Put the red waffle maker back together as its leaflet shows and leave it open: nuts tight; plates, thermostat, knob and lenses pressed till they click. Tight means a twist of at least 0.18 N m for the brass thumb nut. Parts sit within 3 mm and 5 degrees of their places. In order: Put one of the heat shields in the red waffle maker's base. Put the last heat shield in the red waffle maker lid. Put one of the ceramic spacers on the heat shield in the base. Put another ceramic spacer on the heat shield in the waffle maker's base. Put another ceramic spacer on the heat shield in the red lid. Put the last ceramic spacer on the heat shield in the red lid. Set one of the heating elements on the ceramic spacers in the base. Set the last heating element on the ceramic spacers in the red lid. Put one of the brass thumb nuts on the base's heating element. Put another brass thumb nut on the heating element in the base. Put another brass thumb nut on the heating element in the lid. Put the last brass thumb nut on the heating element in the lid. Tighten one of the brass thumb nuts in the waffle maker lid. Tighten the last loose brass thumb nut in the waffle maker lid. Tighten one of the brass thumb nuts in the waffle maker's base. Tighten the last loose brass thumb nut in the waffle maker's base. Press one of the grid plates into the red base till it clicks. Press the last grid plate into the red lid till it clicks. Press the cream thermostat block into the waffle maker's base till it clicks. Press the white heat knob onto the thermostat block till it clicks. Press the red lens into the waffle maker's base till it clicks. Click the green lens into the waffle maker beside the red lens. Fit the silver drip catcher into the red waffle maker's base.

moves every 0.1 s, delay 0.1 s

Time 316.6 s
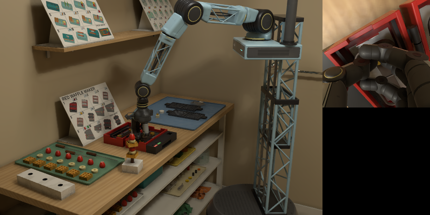C517 R470693734496600506449493586004t500490673i530488657m500517678r470488657e532525736

R501499502t500490504
R501496501499499499500t500490503m500498500
R502488502500492499500t500493502i500507503
R502480504500483500500t500499500i500505502
R503477506500469500500t500502499i500502500
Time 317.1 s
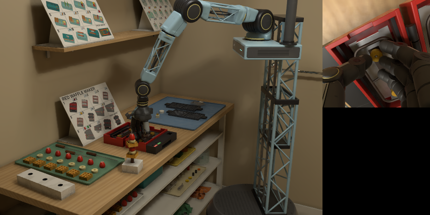C517 R471689735496600505440494580011t500480677i530515678m500515678r470514678e531520738

R504481509500458500500m500501500
R504490510500451499500i500499500
R505496510500450499500t500501500
R505499510500449499500
R506500510499448499500
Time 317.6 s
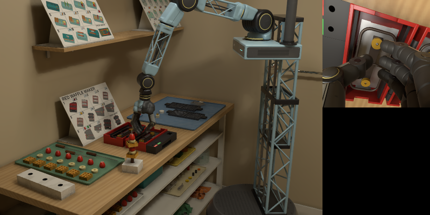C517 R473684739494600501401494509010t500482676i530515678m500515678r470514678e525511753

R505500511499448499500
R504500511499449500500m500499500
R504500510500449500500
R505500510500449499500
R505500510500449499500
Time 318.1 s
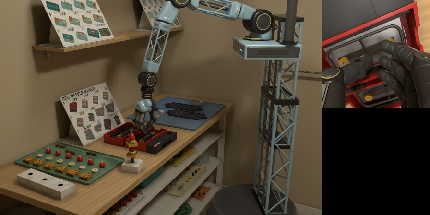C517 R476684744496600496433494426009t500483676i530515678m500515678r470514678e519510773

R505500511499449499500
R505500510499448500500
R505500510499448500500
R504500509500449499500
R504500510500449499500
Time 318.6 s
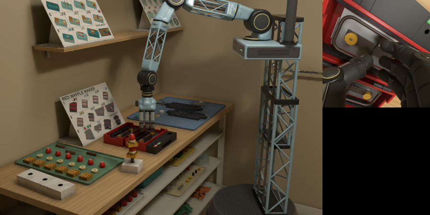C517 R478683749501600494519494402009t500483676i530515678m500515678r470514678e514513793

R504500510499449500500
R505500510499449500500
R506501509500449500500
R505501508500450500500
R505501508500451500500
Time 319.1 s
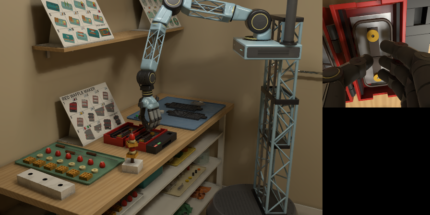C517 R480684754505600497589494454009t500483676i530515678m500515678r470514678e513519809

R505501509500451499500
R505502509500451500500e500512522
R504504509499451500500e500512519
R505506509499452500500e500510513
R505507508500454500500e500509509
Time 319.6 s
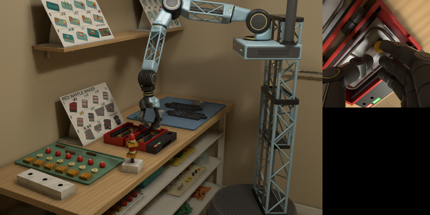C517 R482685759506600502592494539009t500483676i530515678m500515678r470514678e513525818

R505506506500462500500
R503505505500472500500
R501503504500484500500
hold
R500500500500499500500
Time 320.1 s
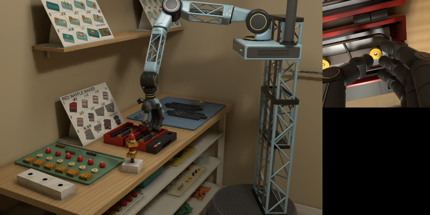C517 R484687761504600504567494574009t500483676i530515678m500515678r470514678e513527821

hold
Ri500496500r500496500
Ri500483492r500483492
Ri500483492r500483492
Ri500484492r500484492
Ri500490493r500490493
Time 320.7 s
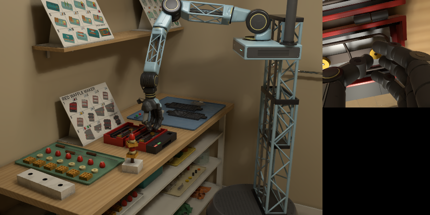C517 R484687761504600504567494574009t500483676i530498671m500515678r470498671e513527821

Ri500493494r500493494
Ri500495495r500495495
Ri500496495r500496495
Ri500496495r500496495
Ri500497495r500497495
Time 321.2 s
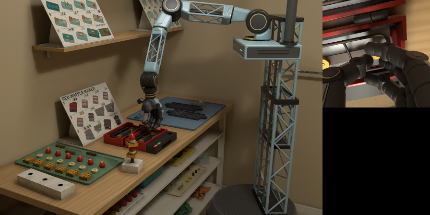C517 R484687761504600504567494574009t500483676i530489662m500515678r470489662e513527821

Ri500497495r500497495
Ri500497495r500498495
Ri500498495r500498495
Ri500498495r500498495
R500503501i500498496
R500508501r500499498
R500512501i500500499
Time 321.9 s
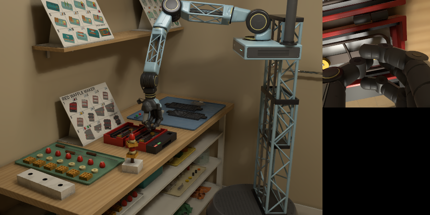C517 R484689762504600504567494574009t500483676i530484652m500515678r470484652e513528820

R500512501
R500510500500502500500
R500508500500505500500
R500505500500514500500
R500505500500524500500e500501499
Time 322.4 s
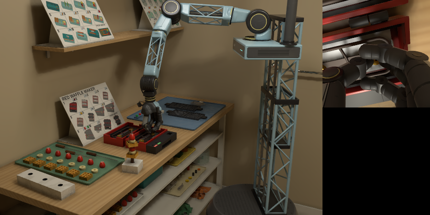C517 R484692762505600504573494568009t500483676i530484652m500515678r470484652e512531819

R500505500500535500500e499501496
R501505500500544500500e499492485
R500505500500549500500e499487477
R500505500501550500500e500488480
R500505500501551500500
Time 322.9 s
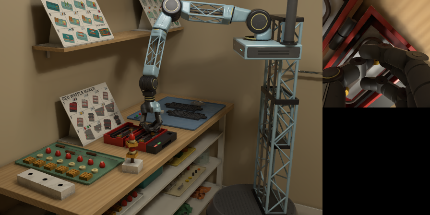C517 R484692762506600500600494500009t500483676i530484652m500516678r470484652e512526813

R500505500500552500500
R500505500500553500500
R499505499500553500500
R499505499501553500500
R499505499501553501500
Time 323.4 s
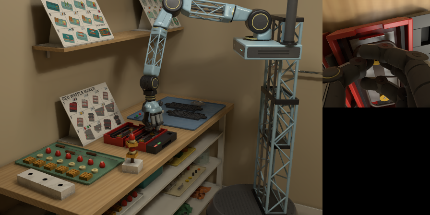C517 R484693762504600495560493421009t500483675i530484652m500516678r470484652e513520803

R499505500501553501500
R499505500500553501500
R498505500500553500500
R499505501500553500500
R499505501501553500500
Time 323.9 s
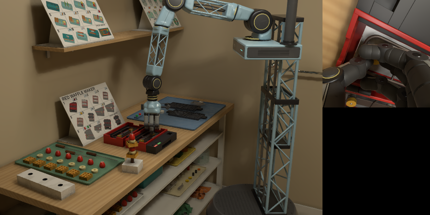C517 R484693761499600493473493404009t500483676i530484652m500515678r470484652e515515788

R499505500501553500500
R499505500501553500500
R499504501501553501500
R499505501501553501500
R499505501501553500500
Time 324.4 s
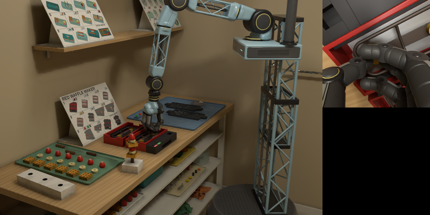C517 R484693761494600498407494465009t500483676i530484652m500515678r470484652e518513772

R499504501500553500500
R499505501500553501500
R499505501501553501500
R499504500501553500500
R499505500501553500500
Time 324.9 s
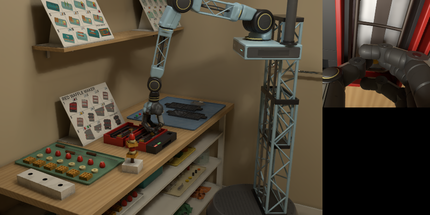C517 R484693762495600503416495553009t500482676i530484652m500515678r470484652e523514758

R499505500501553501500
R499504500501552501500
R498504500501553501500
R498505500501553501500
R498504501501553501500
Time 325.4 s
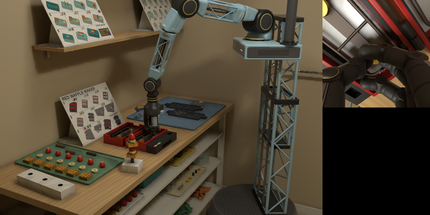C517 R485693761500600506492494600009t500482676i530484652m500515678r470484652e529519742

R498504501501553501500
R498504501500553500500
R498504501500552500500
R499504502501551500500m500498500
R499504501501551500500
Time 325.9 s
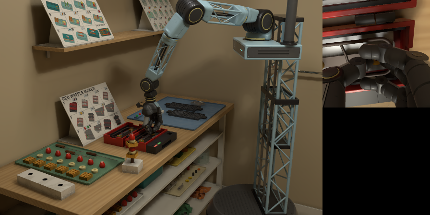C517 R484693761505600504574494567010t500483676i530484652m500516678r470484652e534526732

R499504501501551501500
R499504501500550501500
R500504501500550500500m500497499e504510493
R500502501500545500500e504509493
R500495500500527500500
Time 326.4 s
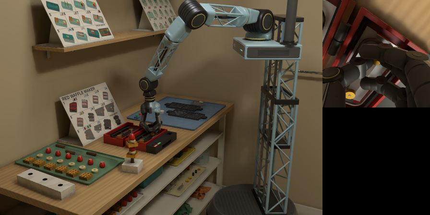C517 R484693761506600499599494488010t500483676i530484652m500517678r470484652e537530727

R499490501500510500500
R499492501
hold
R501500500
hold
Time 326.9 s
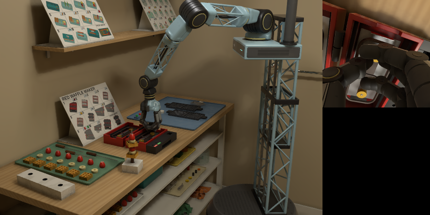C517 R484690762506600499598494479008t500483676i530484652m500514678r470484652e537528727

R501500500500497500500
R501501499500485500500
R501501498500472500500
R501501499500461500500e499494503
R501500500500454500500
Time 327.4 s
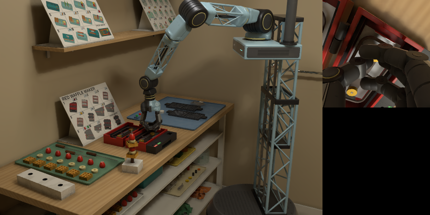C517 R484691761506600501599494513008t500483676i530484652m500514678r470484652e537527728

R501500500500451500500
R500500500500450500500e495490509
R500500500500450500500
R500500500500450500500
R500500500500450500500
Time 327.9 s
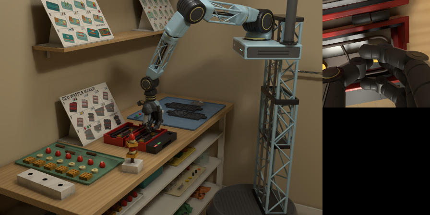C517 R485691761503600505552494585008t500483676i530484652m500514678r470484652e534521733

R501500501500449500500
R501499500500448500500
R501500500500448499500
R500500500500448499500
R500500501500448500500
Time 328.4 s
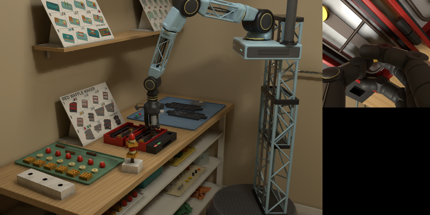C517 R485691761498600506464494593008t500483676i530484652m500514678r470484652e528515746

R500500501499448500500
R501499500499448499500
R501500501500448499500
R501500500500448500500
R500500500499449500500
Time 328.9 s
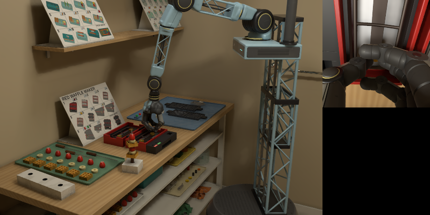C517 R485691761494600502404494526008t500483676i530484652m500514678r470484652e522512761

R500500501499449499500
R500500502499448499500
R500500501499448500500
R500500500499449500500
R500500500500449500500
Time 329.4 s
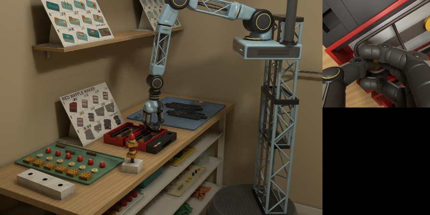C517 R485691761495600496421494439008t500483676i530484652m500514678r470484652e518511776

R500500500500448499500
R500500500500448499500
R499500501499448500500
R499500501499448500500
R500500501499448500500
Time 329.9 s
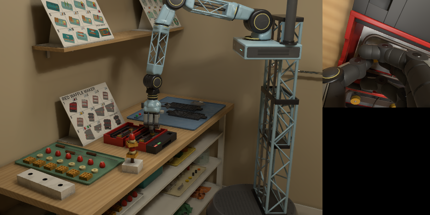C517 R484691761500600494502494400008t500483676i530484652m500514678r470484652e515514791

R500500500500449499500
R500500499500449499500
R500500499499448500500e497513527
R500500500499448500500
R500500500499448500500
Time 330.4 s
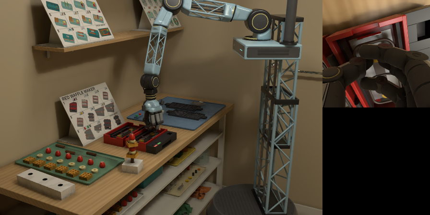C517 R484691761505600496581494442008t500483676i530484652m500514678r470484652e513520806

R500501500500448500500
R500500499500448500500
R500500498500448500500
R501500499500448500500
R500500500499448500500
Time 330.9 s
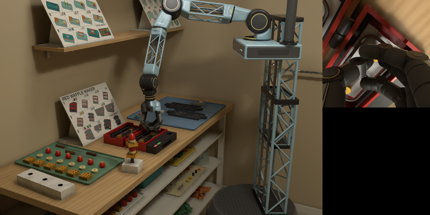C517 R484691761506600502595494530008t500483676i530484652m500514678r470484652e512526814

R501500500499450500500
R501500500500467500500
R500500500500486500500
hold
hold
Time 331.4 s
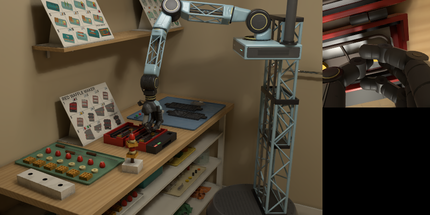C517 R484691761504600504570494571008t500483676i530484652m500514678r470484652e512527816

R500503501
R499507501500501500500
R499508501500503500500e499509501
R499507501500508500500e499508500
R499505501500517500500e499505497
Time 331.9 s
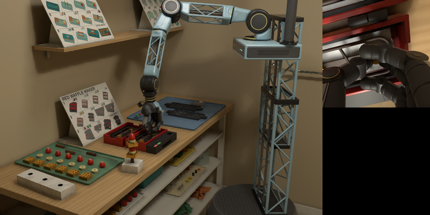C517 R484693762505600504573494568008t500483676i530484652m500514677r470484652e512529816

R499505500500527500500e499502495
R500505501501538500500e500497494
R500505501501546500500e500496493
R500505501500550500500
R500505501500550500500
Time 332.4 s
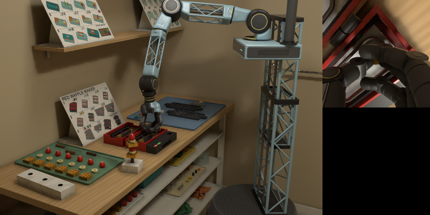C517 R484693762506600500599494508008t500483676i530484652m500515677r470484652e512527814

R500505500500551500500
R500505500501552500500
R500505500501553500500
R500505500501553500500
R500505500501553500500
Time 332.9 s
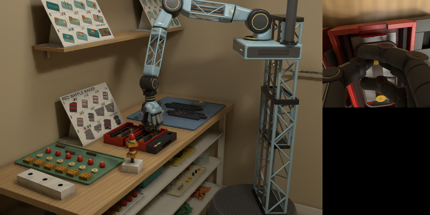C517 R484693762505600495567494426008t500483676i530484652m500514677r470484652e513521804

R500505500501553500500
R500505500500553501500
R500505500500553501500
R499505500501553500500
R499505500501553500500
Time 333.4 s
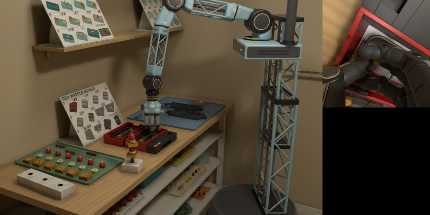C517 R484693761499600494481493402008t500483676i530484652m500514677r470484652e514515788

R499505500501553500500
R499505500501553500500
R499505500500553500500
R500505501501553501500
R500505501501553501500
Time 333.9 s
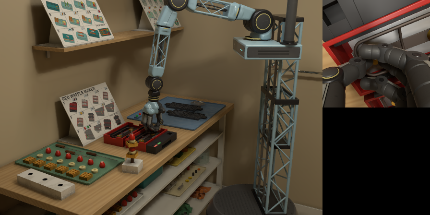C517 R484693761495600497410494456008t500482676i530484652m500513677r470484652e518513773

R500505501501553500500
R499505501500553500500
R500505501500553500500
R500505500501553500500
R500505500501553500500
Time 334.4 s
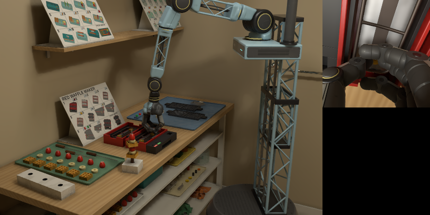C517 R484693761495600502411494546008t500482676i530484652m500513677r470484652e522514759

R500505500501553500500
R500505501501553501500
R500505501501553501500
R500504500501553500500
R499504500500553500500
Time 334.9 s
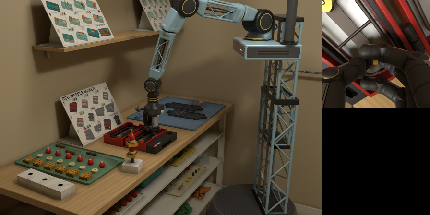C517 R484693761499600506483494598008t500482676i530484652m500513677r470484652e528518743

R499505500500553500500
R500505501501553501500
R500504500501553501500
R500504500500552500500
R500505500500551500500
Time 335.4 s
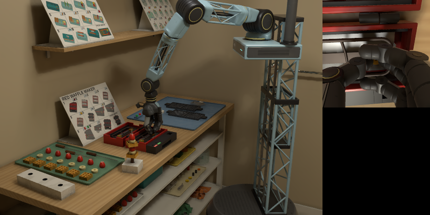C517 R484693761504600504569494572008t500483676i530484652m500514677r470484652e534525732

R500505501500550500500
R500504500500550500500
R500504500500551500500
R500504500500551500500e505510492
R500501500500540501500e505507492
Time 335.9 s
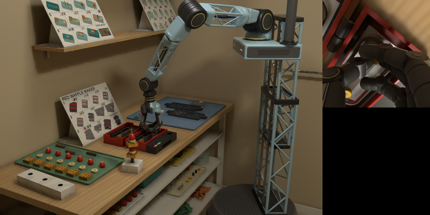C517 R484693761506600499600494493008t500483676i530484652m500514677r470484652e537530728

R501494500500521500500
R500491500
R500493501
R501497500
hold
